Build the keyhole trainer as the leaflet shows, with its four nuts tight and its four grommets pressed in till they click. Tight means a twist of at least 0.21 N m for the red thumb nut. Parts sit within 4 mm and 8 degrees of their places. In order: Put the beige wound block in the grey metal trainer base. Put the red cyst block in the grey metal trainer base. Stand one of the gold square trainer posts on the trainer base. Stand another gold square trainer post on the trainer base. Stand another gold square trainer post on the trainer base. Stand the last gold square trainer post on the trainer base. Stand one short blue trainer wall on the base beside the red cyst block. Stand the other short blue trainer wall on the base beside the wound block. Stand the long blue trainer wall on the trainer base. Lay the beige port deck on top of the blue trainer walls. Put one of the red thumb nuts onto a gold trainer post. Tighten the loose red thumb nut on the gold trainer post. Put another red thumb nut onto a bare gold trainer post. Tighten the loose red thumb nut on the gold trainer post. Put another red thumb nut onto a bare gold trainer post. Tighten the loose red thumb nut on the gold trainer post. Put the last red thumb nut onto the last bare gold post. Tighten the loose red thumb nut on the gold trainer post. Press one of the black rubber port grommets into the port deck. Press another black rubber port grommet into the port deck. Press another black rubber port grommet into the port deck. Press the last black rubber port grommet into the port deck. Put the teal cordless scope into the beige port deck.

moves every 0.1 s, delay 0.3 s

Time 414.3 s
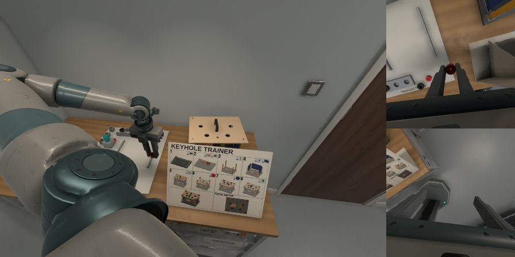C541 R616557259500600500567500426128e638504178 L457639371500600500596500472027e380544347 E547541

L554474539500512500500
L555476539500512500500
L553480537501511500500
L551483534501511500500
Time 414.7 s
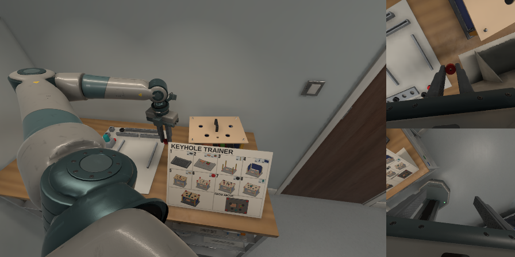C541 R616557259500600500567500426128e638504178 L473629383500600499591500459027e392551360 E547541

L543486529501509500500e545513529
L534490522501507500500
L521493513
hold
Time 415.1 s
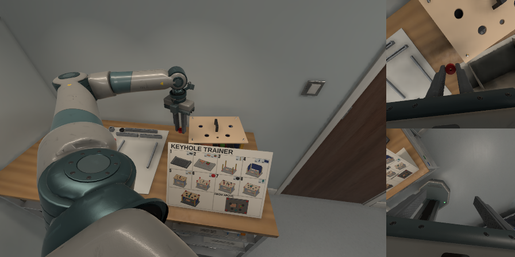C541 R616557259500600500567500426128e638504178 L489624395500600499586500448027e407558371 E547541

hold
hold
hold
hold
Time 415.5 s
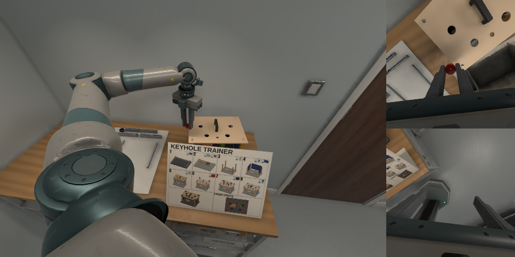C541 R616557259500600500567500426128e638504178 L494622398500600500584500445027e413559374 E547541

L500499499500501500500
hold
Le502494502
hold
Le501489502
